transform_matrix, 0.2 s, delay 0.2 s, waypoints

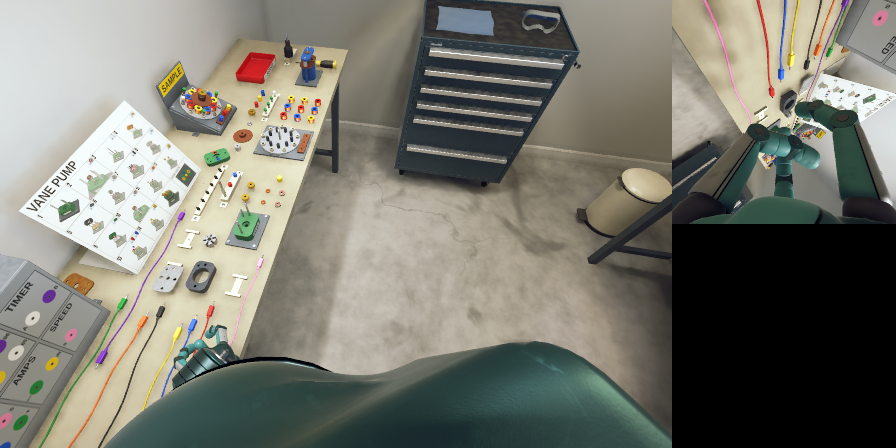R 400 78 978, 76 9 -65, 64 7 76, 35, tips 0 30 106, 20 12 153, -20 12 153. Base. Head -36 55. Camera 89 -42 1695, 46 -34 -82, -59 -81 0
matrix: -0.116 0.643 0.757 0.400 0.993 0.074 0.090 0.078 0.002 0.762 -0.647 0.978; gripper: 0.035; thumb: 0.000 0.030 0.106; index: 0.020 0.012 0.153; middle: -0.020 0.012 0.153
base: 0.000 0.000 0.000
head: -0.627 0.962

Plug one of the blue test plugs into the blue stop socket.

matrix: -0.116 0.649 0.752 0.399 0.993 0.074 0.090 0.079 0.003 0.757 -0.653 0.979; gripper: 0.034; index: 0.021 0.012 0.153; middle: -0.021 0.012 0.153
base: 0.005 0.000 0.033
